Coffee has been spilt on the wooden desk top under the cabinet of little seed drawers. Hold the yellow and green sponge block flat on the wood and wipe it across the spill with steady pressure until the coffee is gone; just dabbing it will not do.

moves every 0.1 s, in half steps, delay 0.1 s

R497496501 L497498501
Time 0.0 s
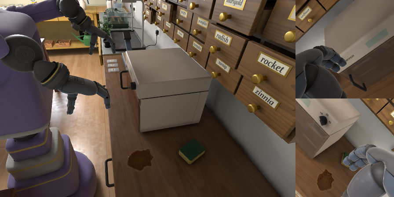C537 R461577339500600500593500538083t517489604i526592607m507592607e383505291 L451573432499600500407500463083t517511604i526408607m507408607e395537492

R497502501e504514493 L497502501
R497514501e506540481 L497514501e500504500
R497528501e505564477 L497528501e501510503
R497540501e507574479 L499540502e505524504
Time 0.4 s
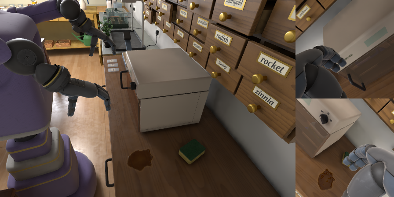C537 R461580339500600499593500538083t517489604i526592607m507592607e383509289 L451576432499600500407500463083t517511604i526408607m507408607e396538492

R497496497500500500500 L497496497e500500500
L499504497e504514499
hold
hold
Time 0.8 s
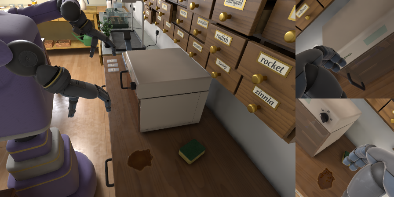C537 R461580339500600499593500538083t517489604i526592607m507592607e383511288 L451576432499600500407499463083t517511604i526408607m507408607e396538492

hold
hold
hold
R504496499501502498500
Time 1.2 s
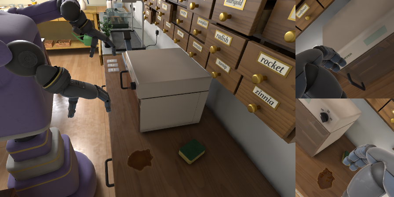C537 R461580339500600499593500538083t517489604i526592607m507592607e383511288 L451576432499600500407500463083t517511604i526408607m507408607e396538492

R514492494504504495500e508514494
R522490490504506493500e509524486
R497498497500500500500
hold
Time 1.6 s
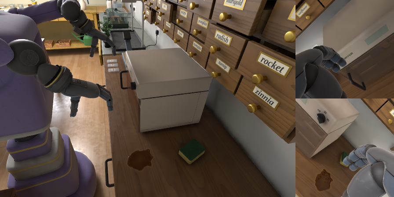C537 R463579339502600499593499536083t517489604i526592607m507592607e383511288 L451577433499600500407499463083t517511604i526408607m507408607e396538492

hold
hold
hold
hold
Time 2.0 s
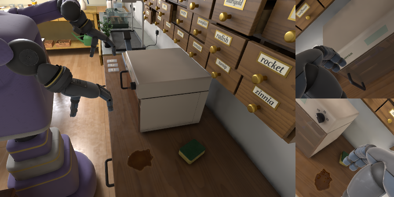C537 R463579338502600499593499536083t517489604i526592607m507592607e383511288 L451576433499600500407499463083t517511604i526408607m507408607e396538492

Re505488510
Re505470523
Re507460532
Re506462533
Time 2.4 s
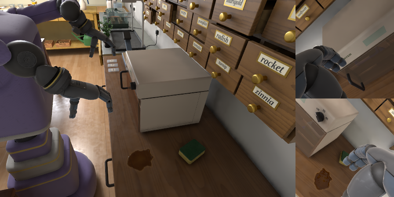C537 R463579337502600499593499536083t517489604i526592607m507592607e383508290 L451576432499600501407500463083t517511604i526408607m507408607e396538492

hold
hold
hold
L492490493493502502500
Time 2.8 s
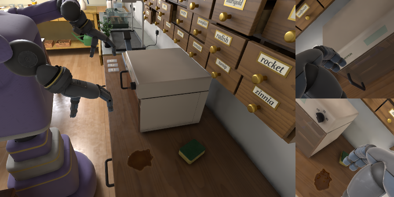C537 R463579338502600499593499536083t517489604i526592607m507592607e383503295 L451576432499600500407500463083t517511604i526408607m507408607e396538492

L487484487483502507500
L480476477473504512500
L474468469463506517500
L472464464458506520500
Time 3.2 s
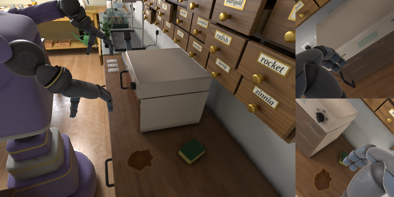C537 R463579338502600499593499536083t517489604i526592607m507592607e383503295 L448573427492599485407488467083t517511604i526408607m507408607e395539493

L472464464456506519500
L472464464456506519500
L472464462456506519500
L472466462457506518500
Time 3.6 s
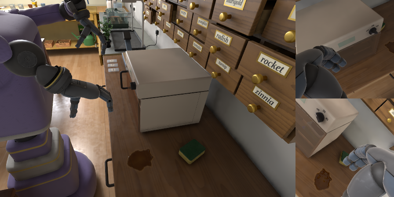C537 R463579338502600499593499536083t517489604i526592607m507592607e383503295 L442565418477586454409464479083t517511604i526408607m507408607e395544496

L471466461456506519500
L471466461458506520500
L471466461456506519500
L471468461456506519500
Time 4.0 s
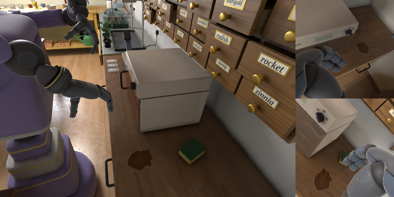C537 R463579338502600499593499536083t517489604i526592607m507592607e383503295 L436557408463562431415447498083t517511604i526408607m507408607e396551496

L471468461456506519500
L471468459457506518500
L471468459458506518500
L469468459458508520500
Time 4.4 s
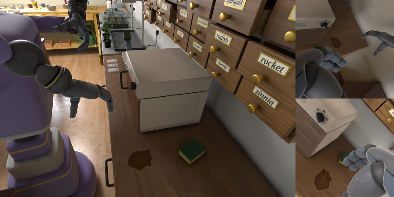C537 R463579338502600499593499536083t517489604i526592607m507592607e383503295 L431549399453530417424439521083t517511604i526408607m507408607e397561494

L471470461458506518500e500544479
L476476469469504513500e499526491
Re504494506 L485484481479502508500e498516493
L490492493488502505500
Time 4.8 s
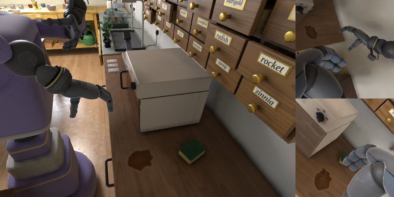C537 R463579338502600499593499536083t517489604i526592607m507592607e383503295 L426543391448502415432439540083t517511604i526408607m507408607e397570491

L494496500
hold
hold
hold
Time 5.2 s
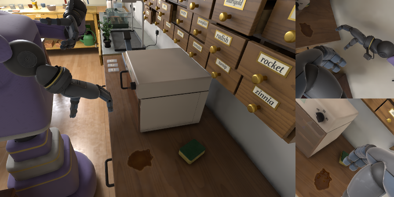C537 R463579338502600499593499536083t517489604i526592607m507592607e383502295 L425542390447498415433439543083t517511604i526408607m507408607e397571490

hold
L493496502
hold
hold
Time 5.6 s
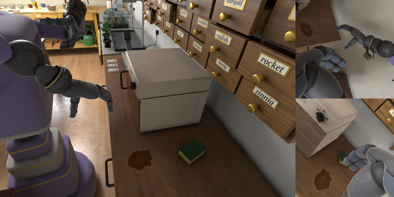C537 R463579338502600499593499536083t517489604i526592607m507592607e383502295 L425542390447498415433439543083t517511604i526408607m507408607e397571490

hold
R506502506e517506499
R518508516e534510498
R535518528500502500500e558514504
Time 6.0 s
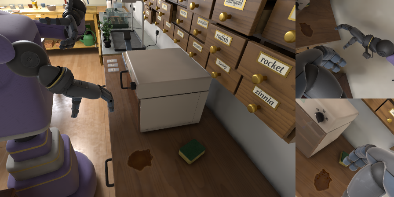C537 R464580338502600499593499536083t517489604i526592607m507592607e384503295 L424542390447498415433439543083t517511604i526408607m507408607e397571490

R551528537e578512519
R558530542501502503500e584510531
R554528541e579510536
R538520531502502501500e558510527
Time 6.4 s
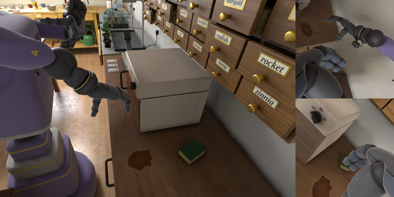C537 R476586347500600500594500535083t517489604i526592607m507592607e400505299 L425542390447498415433439543083t517511604i526408607m507408607e397571490

R521512519e536508518
R508502509501502498500e518504510
hold
hold
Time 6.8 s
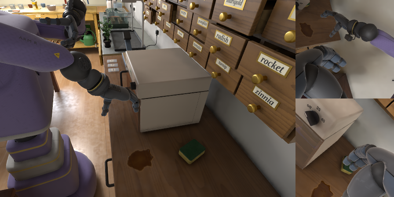C537 R481589350500600500594500534083t517489604i526592607m507592607e408506303 L425542390447498415433439543083t517511604i526408607m507408607e397571490

hold
hold
hold
R493496502
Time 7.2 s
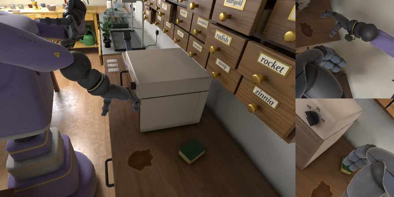C537 R481589350500600500594500534083t517489604i526592607m507592607e408506303 L425542390447498415433439543083t517511604i526408607m507408607e397571490

R493494502
hold
hold
hold
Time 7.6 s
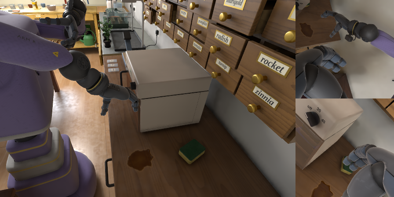C537 R481589350500600500594500534083t517489604i526592607m507592607e407506303 L425542390447498415433439543083t517511604i526408607m507408607e397571490

R497504501e506518489 L497504501
R497516501e506546475 L497516501e503514503
R497528501e505566470 L499530502e507528504
R497540501e507576473 L499538504e509540505
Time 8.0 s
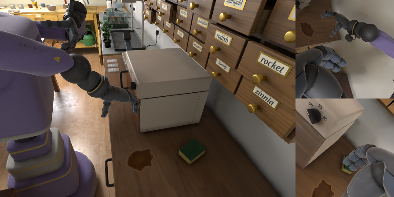C537 R481592350500600500594500534083t517489604i526592607m507592607e408511301 L425545390447498415433439543083t517511604i526408607m507408607e397573491

R497548501e510580474 L499548504e508548507
R497546501500500500500e511574480 L497546501e509548505
R497540501e507566485 L496540501e510544503
R497536501e506560489 L496536501e511542504
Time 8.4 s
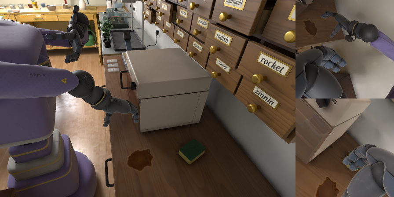C537 R481602350500600500594500534083t517489604i526592607m507592607e409527295 L425556390447498415433439543083t517511604i526408607m507408607e399583492

R496538501e506562489 L497540503e511544506
R496540501499500502500e506564489 L497540503499500502500e511544504
R497538501e507562490 L497538501e511542504
R496536501e505560491 L496536501e511540504
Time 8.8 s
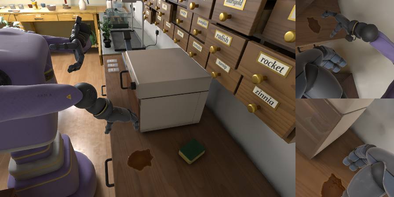C537 R481612350499600500594501534083t517489604i526592607m507592607e409541292 L425565390447497415434438543083t517511604i526408607m507408607e401592493

R496534501e503558490 L496534501e513538504
R496536501e503562490 L496536501e513542504
R496534501e503564490 L496536501501500498500e514542502
R496526501e501558492 L494528500e516534501
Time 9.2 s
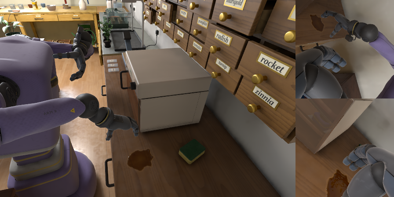C537 R481621350499600500594501534083t517489604i526592607m507592607e410555289 L425574390448497415434439543083t517511604i526408607m507408607e404601495

R494514500501500498500e498546493 L492514499e514522502
Re500528494
hold
hold
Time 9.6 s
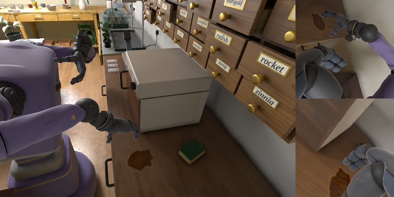C537 R481623350500600501594499534083t517489604i526592607m507592607e409564287 L425577390447498415433439543083t517511604i526408607m507408607e407606495

hold
hold
hold
R501496496501502498500
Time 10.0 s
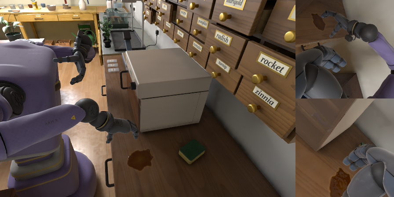C537 R481624350500600500594500534083t517489604i526592607m507592607e409564287 L425577390447498415433439543083t517511604i526408607m507408607e406606495

R512494489503508497500e502516494
R523492480506514496500e505530491
R536490472510520495500e506538489
R546490462513526494500e506548487
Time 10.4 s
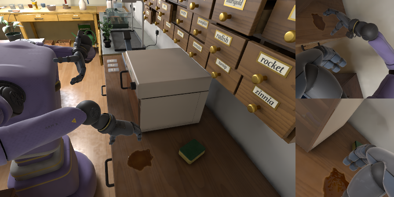C537 R485623347503600504596496526083t517489604i526592607m507592607e409567286 L425577390447498415433439543083t517511604i526408607m507408607e406606495

R555494455515534492500e512560489
R562496451520538492500e514570490
R565502449521540494500e522576497
R568508453520542496500e530580503
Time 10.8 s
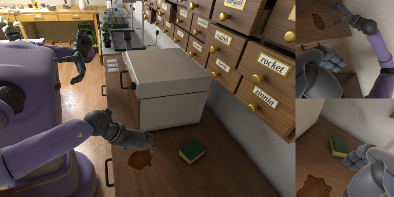C537 R499622337510598516599490499083t517489604i526592607m507592607e410578284 L425577390447498415433439543083t517511604i526408607m507408607e406606495

R570516458522544497500e540582513
R572522466522544497500e545580523
R570524478520542498500e554572534
R570524493519540500500e561564545
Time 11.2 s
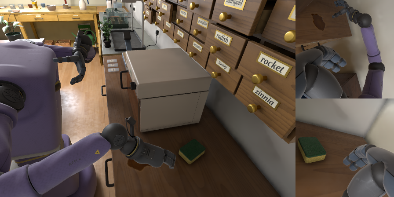C537 R516626329519594528593491465083t517489604i526592607m507592607e418595286 L425577390447498415433439543083t517511604i526408607m507408607e406606495

R569524508518538502500e566556555
R563516518514536502500e564542561
R560510530510534501500e565528565
R553500536507530498500e561516566
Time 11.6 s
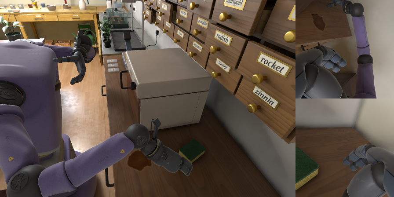C537 R531631331526591533580499440083t517489604i526592607m507592607e431606297 L425577390447498415433439543083t517511604i526408607m507408607e406606495

R548494539505526497500e555508564
R542486539503522499500e551500565
R535482536501520498500e542496560
R525478533501516496500e535490549
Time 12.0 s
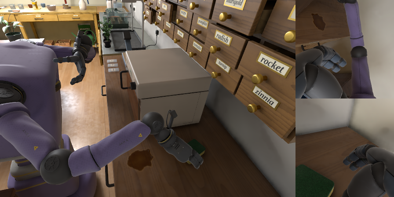C537 R543630339533589531567501426083t517489604i526592607m507592607e443608311 L425577390447498415433439543083t517511604i526408607m507408607e406606495

R519480527501512496500
R511482518499510497500
R504488514
R500494506
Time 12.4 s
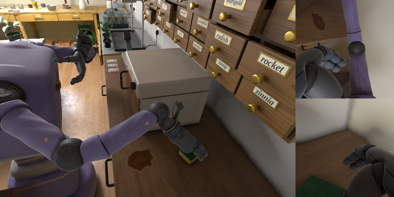C537 R547626344537588528560500420083t517489604i526592607m507592607e448606319 L425577390447498415433439543083t517511604i526408607m507408607e406606495

hold
hold
R496502505
R496512511
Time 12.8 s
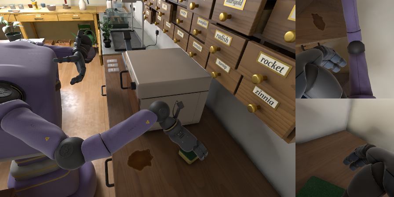C537 R547626345537588528560500420083t517489604i526592607m507592607e449606320 L425577390447498415433439543083t517511604i526408607m507408607e406606495

R502530520
R507544523500498500500
R510546522
R512538516
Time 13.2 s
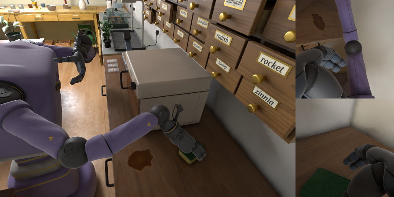C537 R549634349537588528560500420083t517489604i526592607m507592607e449609323 L425577390447498415433439543083t517511604i526408607m507408607e406606495

R509526511
R506516508
R501506504
R497500501
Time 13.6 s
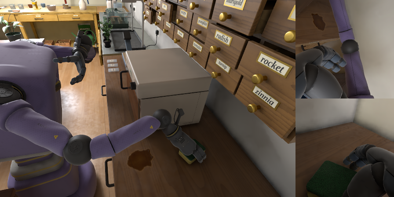C537 R551640351537588528560500420083t517489604i526592607m507592607e450611327 L425577390447498415433439543083t517511604i526408607m507408607e406606495

hold
hold
hold
hold
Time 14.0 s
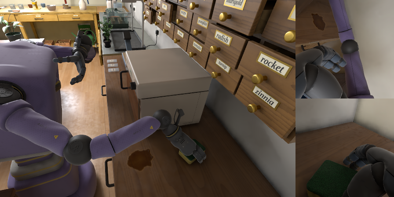C537 R551641351537588528560500420083t517489604i526592607m507592607e450611327 L425577390447498415433439543083t517511604i526408607m507408607e406606495

R497494501
hold
hold
hold
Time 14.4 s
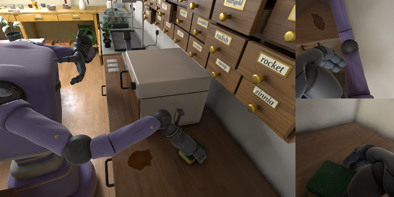C537 R551640351537588528560500420083t517489604i526592607m507592607e450611327 L425577390447498415433439543083t517511604i526408607m507408607e406606495

Rt500511501i500488500m500488500
hold
Rt500512501i500488500m500488500
Rt500512500i500489500m500489500
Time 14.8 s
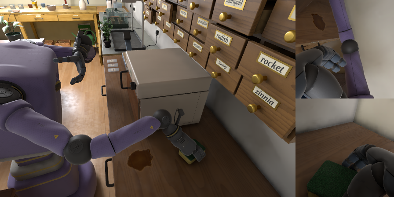C537 R551640351537588528560500420068t517498606i526582607m507582607e450611327 L425577390447498415433439543083t517511604i526408607m507408607e406606495

Rt500512500i500488500m500488500
Rt500512500i500488500m500488500
Rt500504500i500498500m500499500
Rt500509500i500496499m500498499
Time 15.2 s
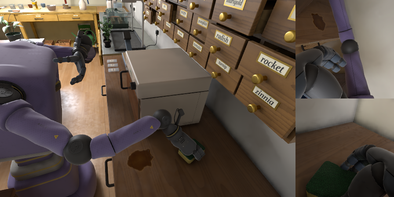C537 R551640351537588528560500420049t517507606i526572607m507572607e450611327 L425577390447498415433439543083t517511604i526408607m507408607e406606495

Rt500514499i500492498m500497499
Rt500515499m500495499
R496490501t501513499i500491499m500495500
R496482501t501512499i500491499m500495500
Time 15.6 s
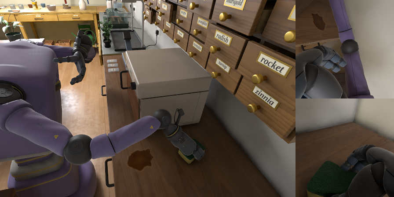C537 R551640351537588528560500420042t517513606i526570606m507570606e450611327 L425577390447498415433439543083t517511604i526408607m507408607e406606495

R496468499500496500500t500512499i500490499m500495500
R494456498500490500500t500512498m500495499
R483460494500486500500t500512498i500491498m500495499
R466474489501482498500m500495499e481492454
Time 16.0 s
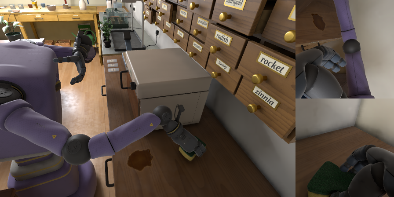C537 R551633351536588530564500423035t517516606i526567606m507567606e450609326 L425577390447498415433439543083t517511604i526408607m507408607e406606495

R445486480501478498500t500507499i500493499m500496500
R426492474500474500500t500505499i500495499m500497500
R417494471500470500500t500504499i500496500m500498500
R415494470500468500500t500503500i500497500
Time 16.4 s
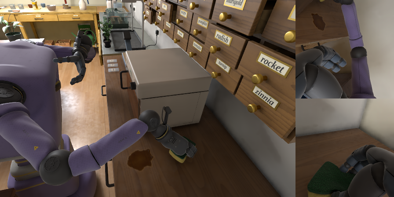C537 R538631346530588536577500436035t517516606i526566606m507566606e442608310 L425577390447498415433439543083t517511604i526408607m507408607e406606495

R424498474502470501500t500503500m500498500
R440504478502476501500i500497500m500498500
R460516487500482500500t500504500i500498500
R481530494500486500500
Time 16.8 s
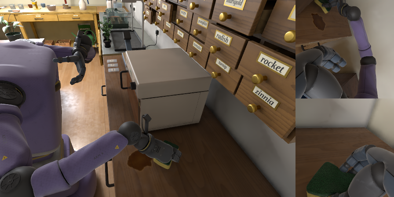C537 R523633341522588541588500453039t517513606i526567607m507567607e428603294 L425577390447498415433439543083t517511604i526408607m507408607e406606495

R492538498500488500500t500507499i500496499
R496534499t500510499i500494499m500496499
R498526499t500512498i500493498m500495499
R497520501
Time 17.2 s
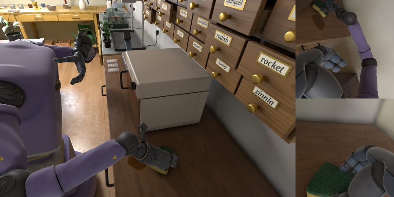C537 R521641340520588543591500459039t517513606i526567607m507567607e425603292 L425577390447498415433439543083t517511604i526408607m507408607e406606495

R496516501499500502500i500494499
Rt500508499i500495499m500497500
Rt499506500i500496500m500498500
Rt499505500i500497500
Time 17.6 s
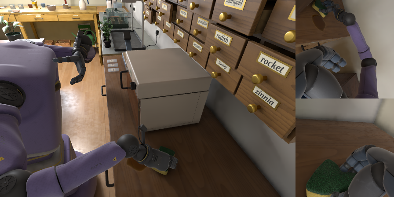C537 R522642340520588543591500459036t518515605i526566606m507566606e425603292 L425577390447498415433439543083t517511604i526408607m507408607e406606495

Rt499504500m500498500
Ri500497500
R490506505t499507499
R480506510t499509499i500495499m500497499
